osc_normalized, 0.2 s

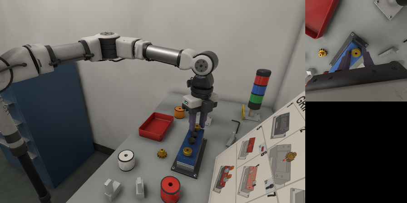R 824 -8 74, 0 0 -100, 96 27 0, 33. Base. Camera 594 -459 409, 14 89 -44, 99 -17 -2

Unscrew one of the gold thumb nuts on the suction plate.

[0.000, 0.000, 0.000, 0.000, 0.000, -0.667, 0.40, 0.000, 0.000, 0.000]
